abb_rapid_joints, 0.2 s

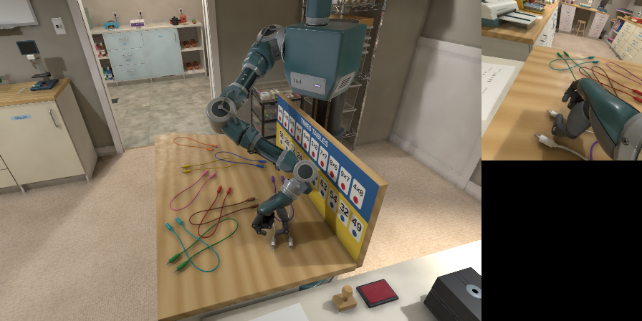R joints 61 -2 -113 90 -159 97 -17, 444 148 31, 33 29 -90, 69 -73 2, 17, tips 17 23 106, 17 66 107, 6 43 74, -10 40 66, -21 39 60. Torso joints 765. Base. Camera 906 508 689, -58 -60 -55, -70 71 -4
MoveAbsJ [60.7,-1.9,-113.2,90.4,-158.8,96.5,-16.8], vmax, fine, tool0;
g_MoveTo 16.8;
Set_thumb [16.9,22.9,106.5];
Set_index [17.5,66.2,107.4];
Set_middle [6.3,43.2,74.5];
Set_ring [-9.9,40.5,66.1];
Set_little [-21.0,38.9,59.5];
Set_torso [765.4];
Set_base [0.0,0.0,0.0];

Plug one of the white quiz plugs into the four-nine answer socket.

MoveAbsJ [59.5,-1.7,-111.4,90.7,-159.2,97.1,-17.7], vmax, fine, tool0;
g_MoveTo 13.6;
Set_thumb [17.0,26.3,106.9];
Set_index [17.3,66.2,107.7];
Set_middle [6.3,43.4,75.0];
Set_ring [-9.9,40.1,66.9];
Set_little [-21.2,39.0,59.2];
Set_base [0.0,0.2,0.0];
